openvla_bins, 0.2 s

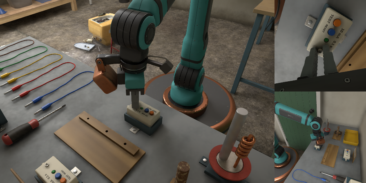R -6 30 633, 1 76 65, 4 64 -76, 13. Camera 497, -1 -77 -64

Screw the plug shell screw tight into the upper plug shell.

128 127 128 126 63 73 29
